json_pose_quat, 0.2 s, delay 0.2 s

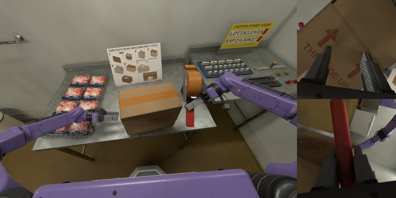R 389 -210 284, -35 87 -36, -49 16 86, 26. L 449 164 129, 0 -98 -19, 76 12 -64, 50. Base. Head -4 54. Camera 124 -6 733, 58 -4 -81, -7 -100 0
{"right": {"position": [0.389, -0.210, 0.284], "rotation": [0.005, -0.317, 0.760, 0.567], "gripper": 0.026}, "left": {"position": [0.449, 0.164, 0.129], "rotation": [0.264, 0.322, 0.700, -0.580], "gripper": 0.050}, "base": [0.000, 0.000, 0.000], "head": [-0.069, 0.944]}

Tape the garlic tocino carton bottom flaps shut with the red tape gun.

{"right": {"position": [0.408, -0.294, 0.206], "rotation": [-0.100, -0.402, 0.845, 0.337], "gripper": 0.000}, "left": {"position": [0.448, 0.164, 0.129]}}
